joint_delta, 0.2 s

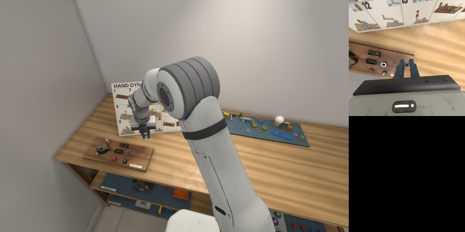R joints -47 38 96 0 46 29, 443 417 105, 0 0 -100, 31 -95 0, 14. Torso joints 556. Base. Camera 3 169 730, 69 16 -71, 23 -97 0

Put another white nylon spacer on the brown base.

R446523450502525577497
